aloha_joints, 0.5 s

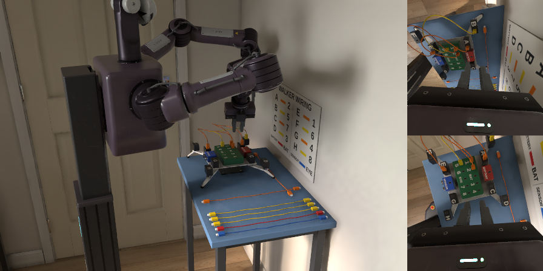R joints 109 20 -106 104 -54 9 106, 467 63 222, 12 37 -92, 95 -32 0, 19. L joints 117 23 -132 58 -76 51 8, 605 228 268, -10 -23 -97, 92 -39 0, 19. Torso joints 748. Base. Camera -182 -1215 789, 34 86 -38, 93 -37 -2
[2.049, 0.409, -2.299, 1.011, -1.318, 0.894, 0.140, 0.17, 1.907, 0.356, -1.843, 1.816, -0.950, 0.165, 1.854, 0.17, 0.748, 0.000, 0.000, 0.000]

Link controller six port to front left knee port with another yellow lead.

[2.127, 0.277, -2.300, 1.147, -1.288, 0.781, 0.046, 0.17, 1.926, 0.407, -1.833, 2.013, -1.168, 0.112, 2.259, 0.17, 0.748, 0.000, 0.000, 0.000]
